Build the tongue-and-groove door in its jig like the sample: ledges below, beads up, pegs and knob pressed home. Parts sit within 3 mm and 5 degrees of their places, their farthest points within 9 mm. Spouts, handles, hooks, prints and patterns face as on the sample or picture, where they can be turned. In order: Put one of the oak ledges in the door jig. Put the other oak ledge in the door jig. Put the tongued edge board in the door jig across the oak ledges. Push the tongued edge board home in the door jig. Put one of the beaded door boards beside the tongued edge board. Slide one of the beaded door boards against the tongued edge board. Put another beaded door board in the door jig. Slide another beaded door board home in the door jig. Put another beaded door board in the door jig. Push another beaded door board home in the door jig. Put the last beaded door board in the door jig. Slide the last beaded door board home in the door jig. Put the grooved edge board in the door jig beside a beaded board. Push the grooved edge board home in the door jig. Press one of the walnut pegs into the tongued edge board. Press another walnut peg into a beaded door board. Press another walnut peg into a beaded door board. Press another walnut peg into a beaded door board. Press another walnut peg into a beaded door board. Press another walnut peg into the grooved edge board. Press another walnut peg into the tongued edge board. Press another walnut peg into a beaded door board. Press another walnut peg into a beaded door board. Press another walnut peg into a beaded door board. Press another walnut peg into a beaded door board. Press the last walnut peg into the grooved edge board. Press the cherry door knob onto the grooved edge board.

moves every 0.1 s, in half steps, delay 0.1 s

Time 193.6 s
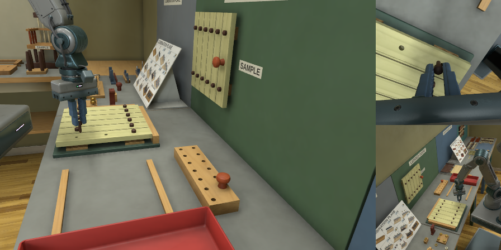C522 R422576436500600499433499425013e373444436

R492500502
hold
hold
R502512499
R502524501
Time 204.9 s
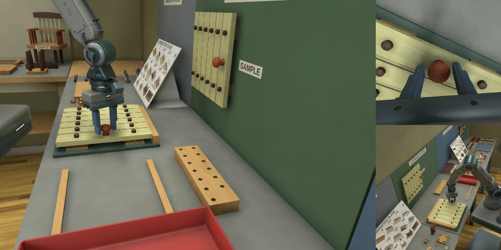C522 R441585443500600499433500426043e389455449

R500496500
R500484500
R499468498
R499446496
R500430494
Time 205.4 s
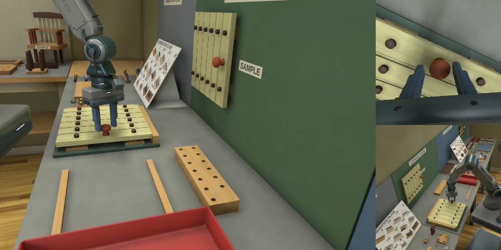C522 R441581443500600499433500425043e387453448

R505420482
R510420470500500500516e459470460
R512428461
R511440459
R511456466
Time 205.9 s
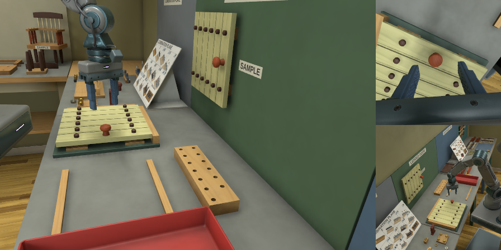C522 R443560437501600500433500425059e375444435

R508472477
R505486488
hold
R500500500
hold
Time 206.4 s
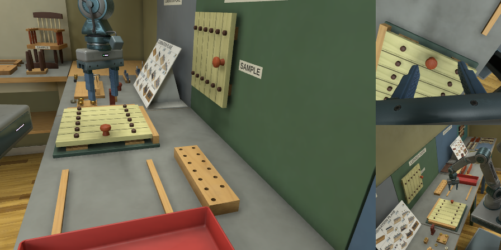C522 R444555432500600500433500425059e374442432

hold
hold
hold
hold
hold
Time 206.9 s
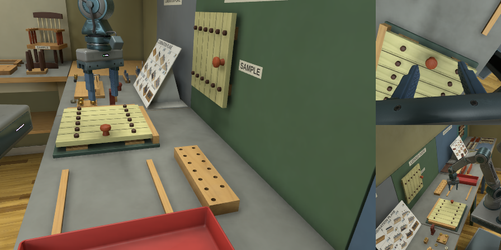C522 R444555432500600500433500425059e374443432

hold
hold
hold
hold
hold
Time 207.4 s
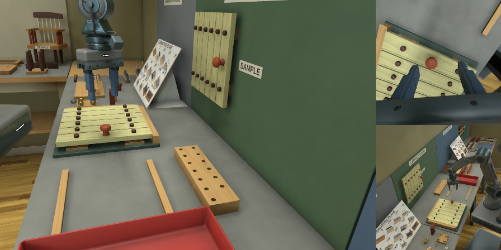C522 R444555432500600500433500425059e374443432

done
